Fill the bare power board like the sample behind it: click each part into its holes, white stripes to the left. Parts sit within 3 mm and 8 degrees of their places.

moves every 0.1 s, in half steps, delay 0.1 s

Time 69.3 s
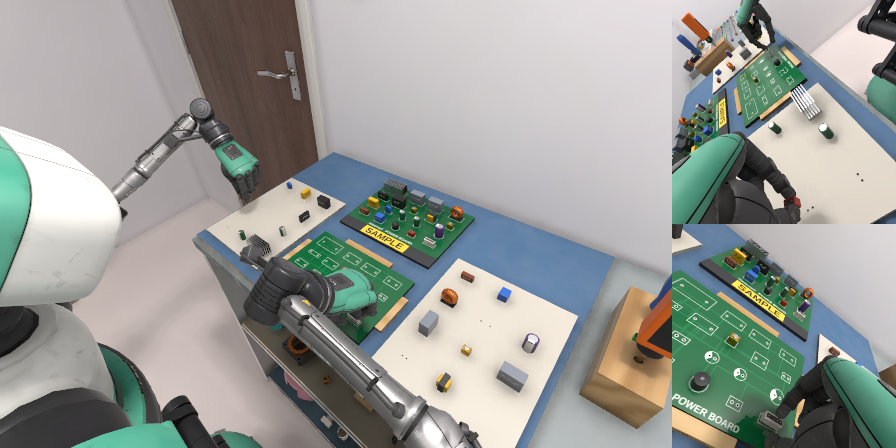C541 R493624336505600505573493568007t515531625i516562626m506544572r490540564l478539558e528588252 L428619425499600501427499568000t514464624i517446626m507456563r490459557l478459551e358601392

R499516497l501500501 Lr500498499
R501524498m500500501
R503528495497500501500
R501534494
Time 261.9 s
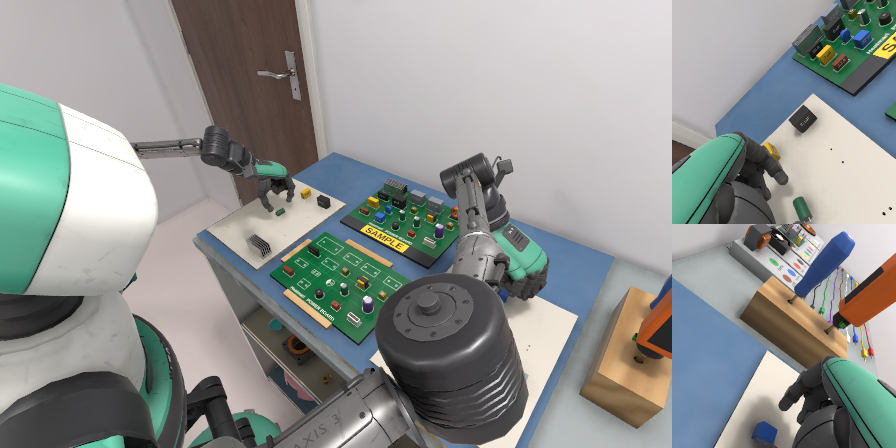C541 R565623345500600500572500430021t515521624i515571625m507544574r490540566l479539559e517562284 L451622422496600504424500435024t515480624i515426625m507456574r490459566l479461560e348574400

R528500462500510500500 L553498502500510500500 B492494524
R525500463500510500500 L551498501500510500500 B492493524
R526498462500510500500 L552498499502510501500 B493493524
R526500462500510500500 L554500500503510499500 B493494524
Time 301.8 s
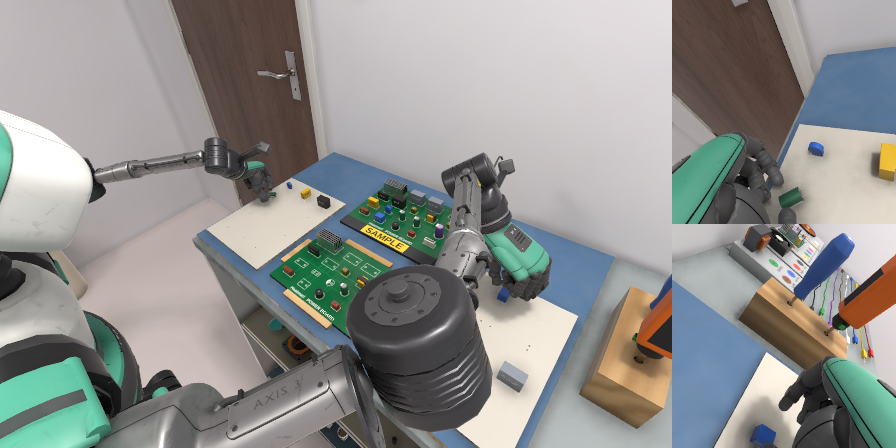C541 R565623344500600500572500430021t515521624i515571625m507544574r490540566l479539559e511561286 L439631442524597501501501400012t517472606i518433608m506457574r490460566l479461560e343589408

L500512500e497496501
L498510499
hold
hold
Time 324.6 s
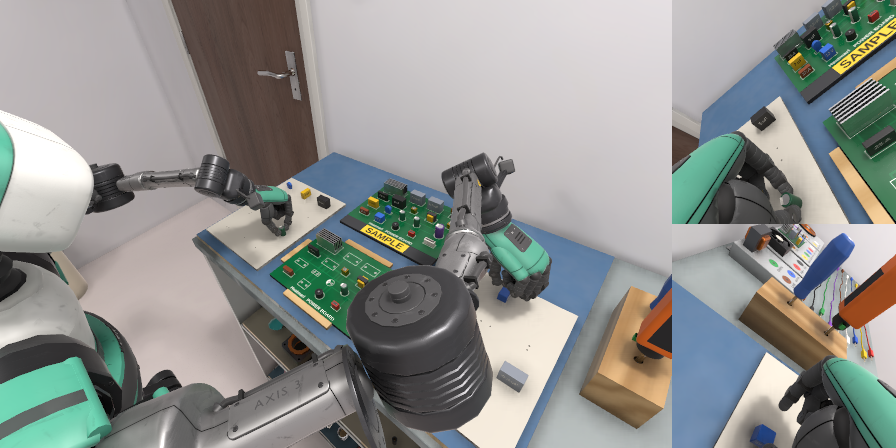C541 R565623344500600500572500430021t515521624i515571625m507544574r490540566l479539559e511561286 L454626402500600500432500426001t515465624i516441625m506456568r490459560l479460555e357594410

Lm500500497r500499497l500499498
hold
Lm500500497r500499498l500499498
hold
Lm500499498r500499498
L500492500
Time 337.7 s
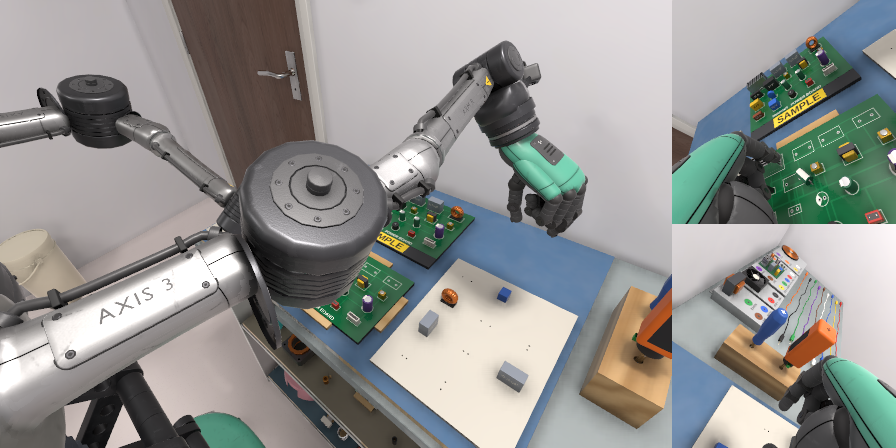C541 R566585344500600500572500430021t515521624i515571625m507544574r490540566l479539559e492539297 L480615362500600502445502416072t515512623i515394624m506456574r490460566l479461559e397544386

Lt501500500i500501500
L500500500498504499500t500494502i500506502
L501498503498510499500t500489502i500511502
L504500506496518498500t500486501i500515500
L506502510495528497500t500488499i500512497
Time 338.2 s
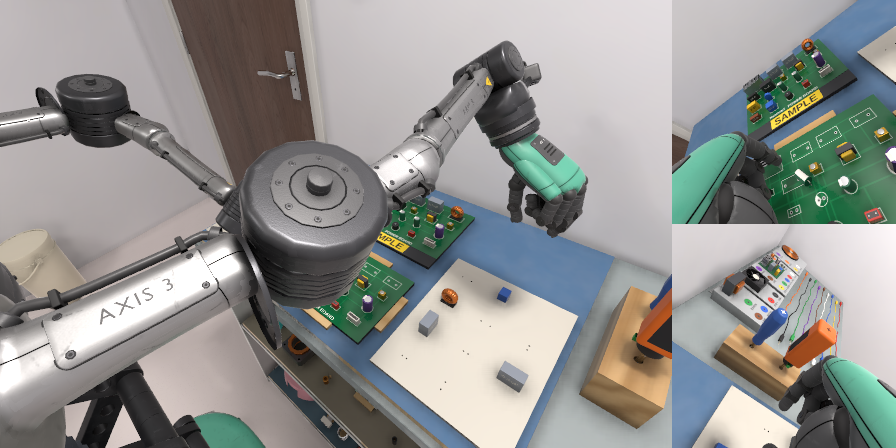C541 R566585344500600500572500430021t515521624i515571625m507544574r490540566l479539559e492539297 L480615363501600501440501420056t515502625i515406626m506456574r490460566l479461559e395544388

L505504512493534496500t500491495i500510491
L507504513493536496500t500491489i501510484
L507504513493536496500t501489483i501511485
L507504513491538496500t501491486i501510490e471492517
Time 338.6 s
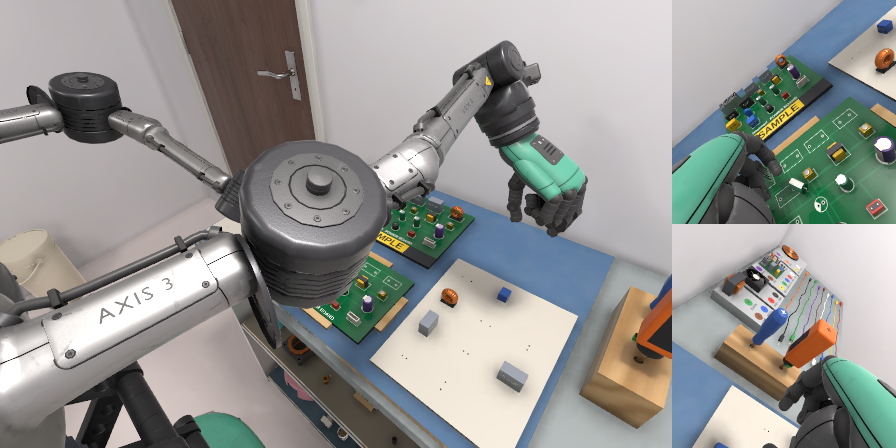C541 R566585344500600500572500430021t515521624i515571625m507544574r490540566l479539559e492539297 L482616365502600496422499438035t516489615i516421610m506456574r490460566l479461559e389544392

L510504512490538497500t501489491i501510497
L509504513490538497500t500490497i500505500
L507506513493536496500t501489499i501505500
L509504513493536496500t500494500i500502500
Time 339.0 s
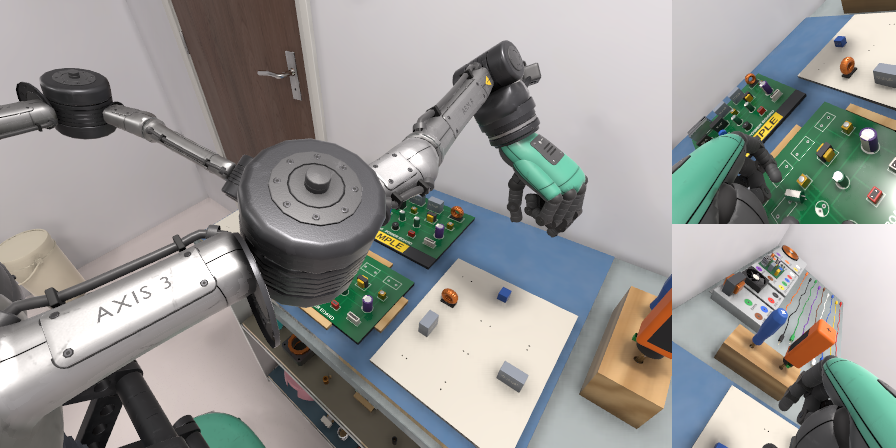C541 R566585344500600500572500430021t515521624i515571625m507544574r490540566l479539559e491538297 L484617367502599489408498461018t517476606i517430608m506456574r490460566l479461559e384543394

L510504512493538496500t499503500i500503499m500500499r500500499
L509504513491538496500t499505500i500502500m499500500r499500500
L509504513493536496500t500499500i500503500m499500500r499500500
L511502514493536496500t501497500m500500501r500500501
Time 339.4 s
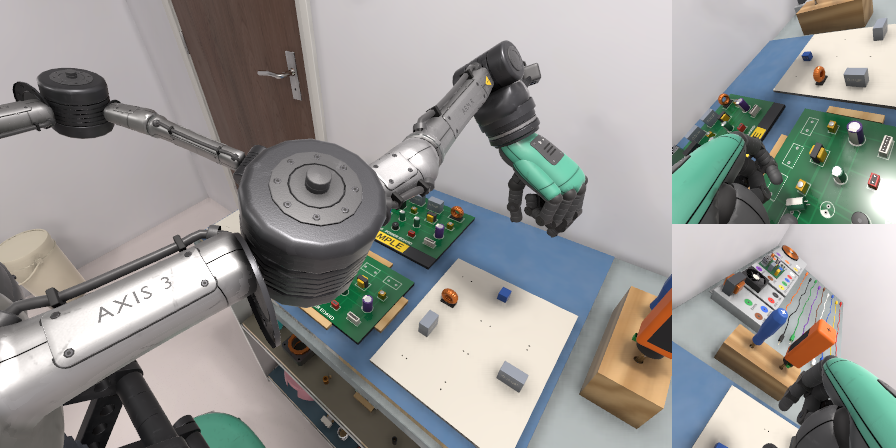C541 R566585344500600500572500430021t515521624i515571625m507544574r490540566l479539559e491538297 L486619370500599483401498487017t516477606i517433607m506456574r490460566l479461559e383543395

L512502513493536496500t501496500i500501500e507516495
L510504512495532497500t500500499i500502500m501500500r501500500
L508502506495524497500t500498499i500504499m500500498r500499498l500500498
L503502504496516498500t500501500i500501500m500500499r500500499l500500501
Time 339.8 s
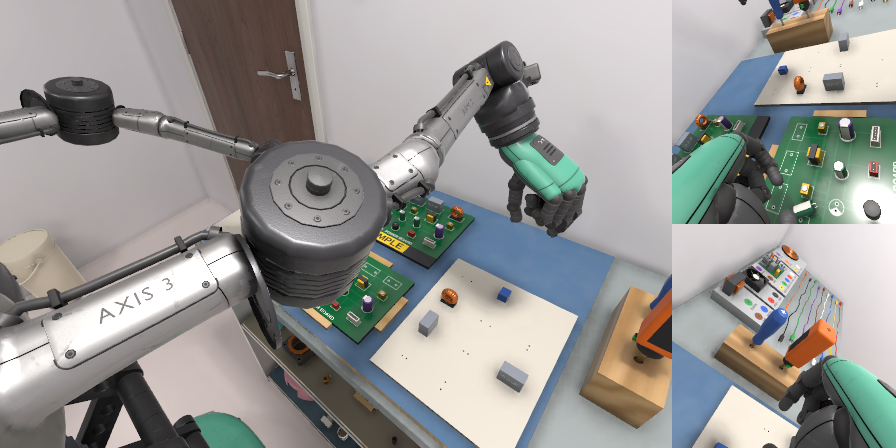C541 R566585344500600500572500430021t515521624i515571625m507544574r490540566l479539559e492539297 L488619372498598479400500509013t517474606i518435607m506456574r490460566l479461559e385547393

L500500500499510497500t500497500i500502499m500500499r500500499l500500499
Lt501499501i500498501m500500501r500500501l500500501
R498500499
hold
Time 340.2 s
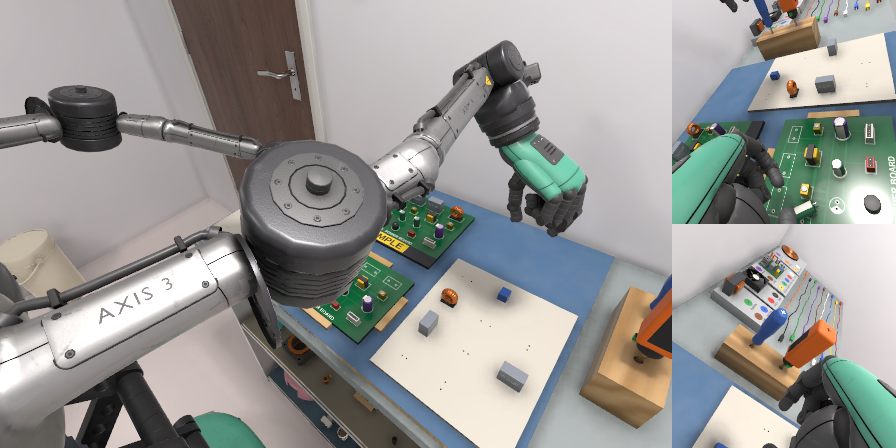C541 R565585344500600500572500430021t515521624i515571625m507544574r490540566l479539559e492539297 L488619372498598478401501514011t518472607i518435608m506457574r490460566l478461559e384549393

hold
L500502500
L500516500501500503500
L498532499
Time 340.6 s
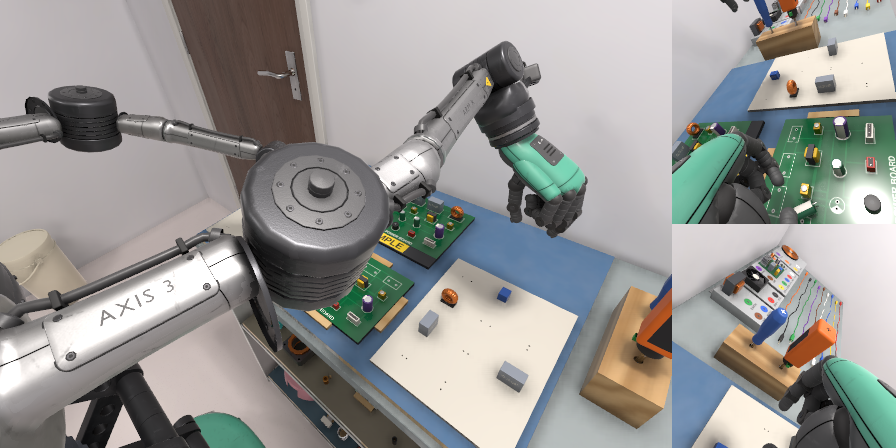C541 R565585344500600500572500430021t515521624i515571625m507544574r490540566l479539559e492539296 L488621372498598479401501514012t518472607i518434608m506457574r490460566l478461559e385549392

L499538497
L500536500
L500530500
L500526500
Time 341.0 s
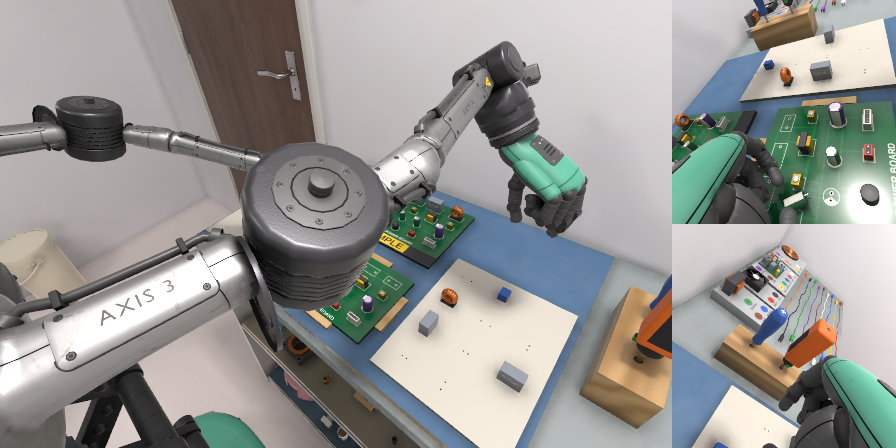C541 R565585344500600500572500430021t515521624i515571625m507544574r490540566l479539559e492539296 L488628372497598479401500514012t518472607i518434608m506457574r490460566l478461559e386554391

L500520500
L500516500e506502496
L500512500
L498512499
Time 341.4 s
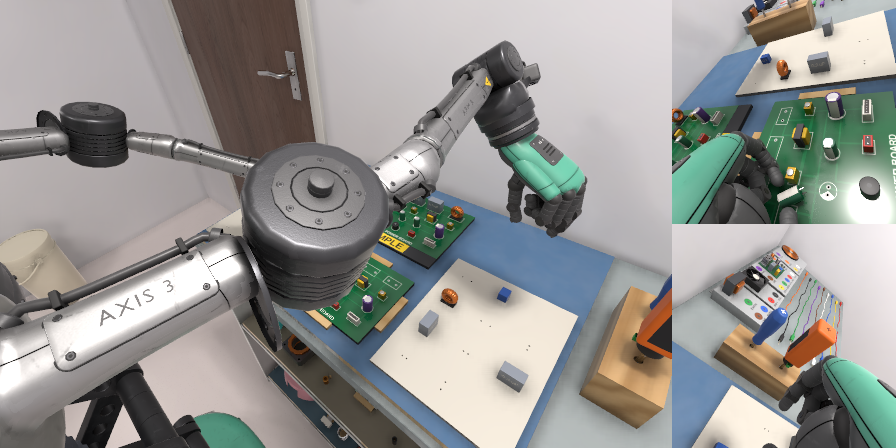C541 R565585344500600500572500430021t515521624i515571625m507544574r490540566l479539559e492539296 L488631372497598479401500514012t518472607i518434608m506457574r490460566l479461559e387555390

hold
hold
Ll501500502
hold
L496508500499500502500l501500503
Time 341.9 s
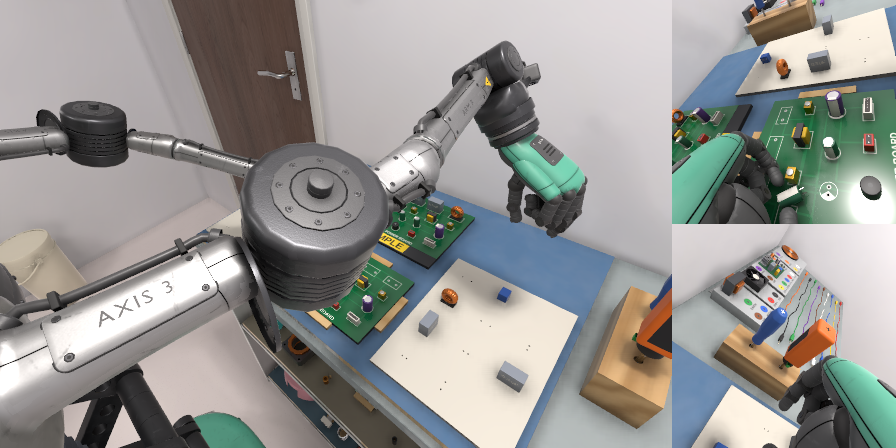C541 R565585344500600500572500430021t515521624i515571625m507544574r490540566l479539559e492539296 L488632372497598480401500514012t518472607i518434608m506457574r490460566l479461558e387555390

L496504500507500499500
L496500500513502497500l500501503
L496500500515502496500l500501503
L497502501513502497500
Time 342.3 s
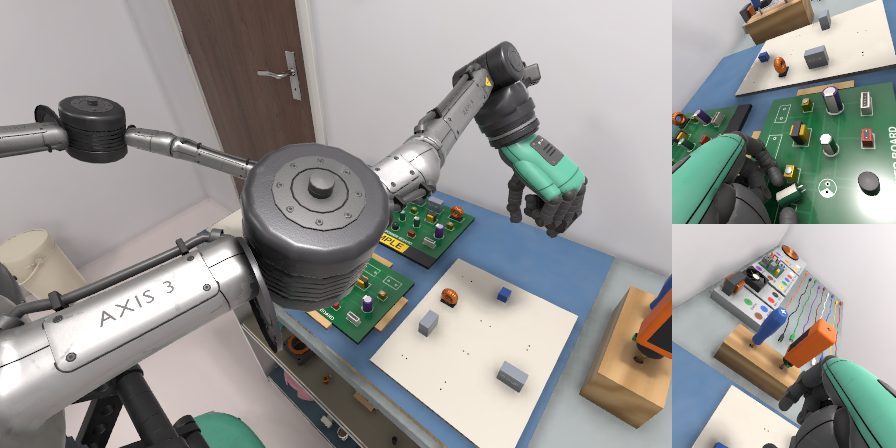C541 R565585344500600500572500430021t515521624i515571625m507544574r490540566l479539559e492539296 L488632372498599488401500515012t518472607i518434608m506457574r490460566l479461561e387552390

L498504499507500499500l500500501
L498504499503500499500
hold
L500504500l500500499
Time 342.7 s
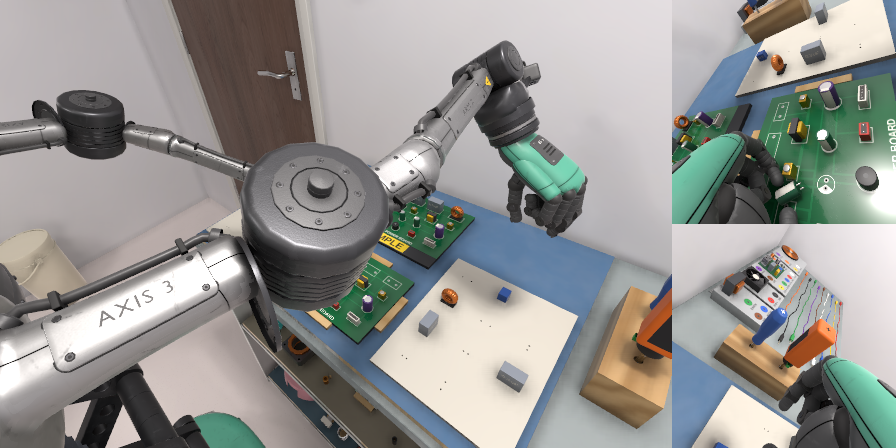C541 R565585344500600500572500430021t515521624i515571625m507544574r490540566l479539559e492539296 L488632372499600491401501515011t518472606i518434608m506457574r490460566l479461562e387551391

Ll500500498
hold
Lt500497500i500503500
Lt499495500i500505500
L500502500
Lt500497500i501505500
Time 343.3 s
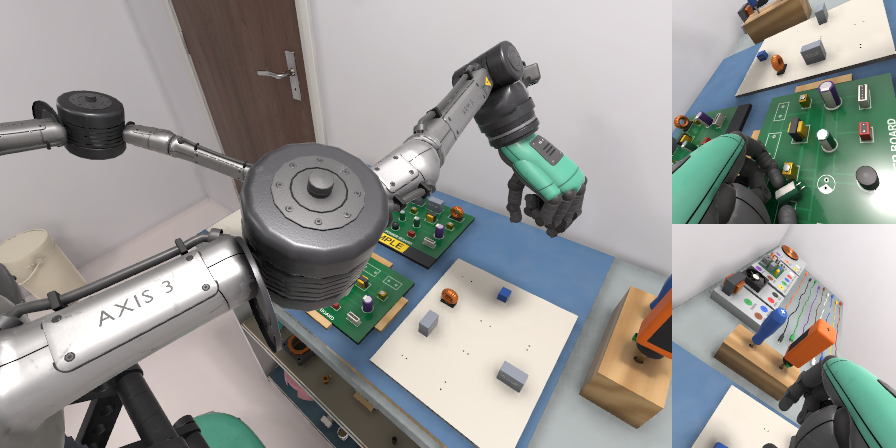C541 R565585344500600500572500430021t515521624i515571625m507544574r490540566l479539559e492539296 L488632372499600491401501515006t517468606i518438608m506457574r490460566l479461560e388551391

Lt500498500i500505500
Li500505500
Lt500498500i500505500
Lt500499500i500500501
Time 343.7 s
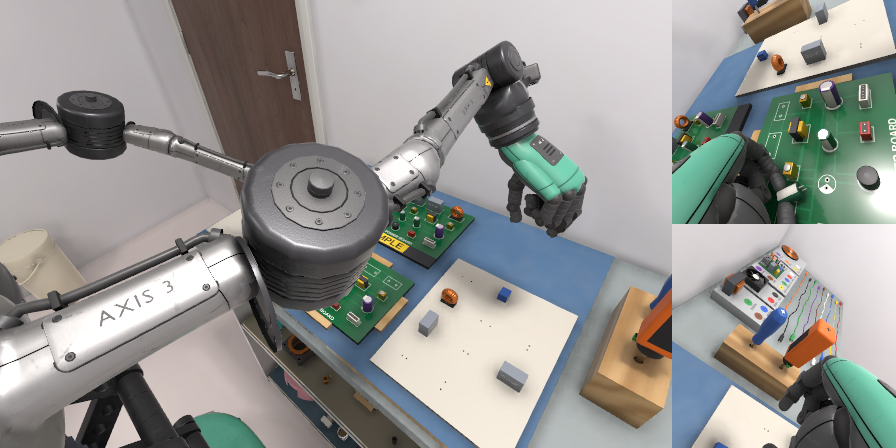C541 R565585344500600500572500430021t515521624i515571625m507544574r490540566l479539559e492539296 L488632372499600491401501515002t517467606i519443608m506457574r490460566l479461560e388551391

Lt500498499i500502499r500500499l500499499
Lt501496498i501503498m500500497r500500497l500500497
Li501504498l501500497
Lm500500497r500500497l501500497
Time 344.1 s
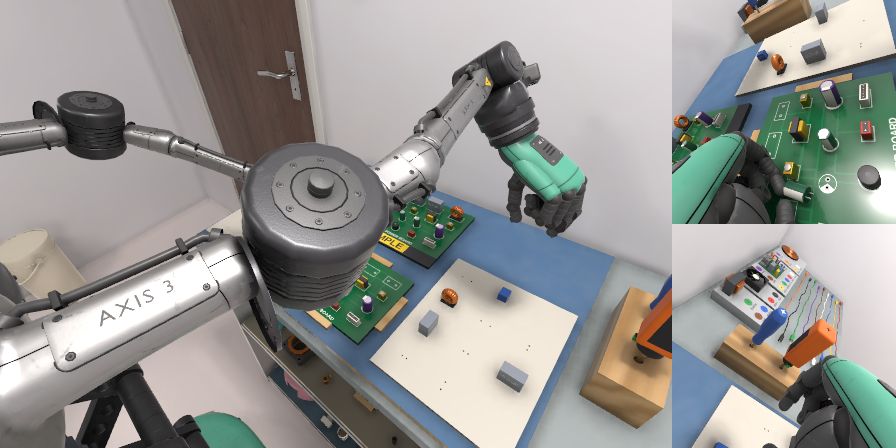C541 R565585344500600500572500430021t515521624i515571625m507544574r490540566l479539559e492539296 L488633372499600491401501515000t518463605i519447606m506456572r490460564l479461557e387551391

Lt500498500i500502500m500500497r500500497l501499497
Lt499500502i499499502m500500503r500500503l500500503
Lt500497502i500501502
Lt500497502
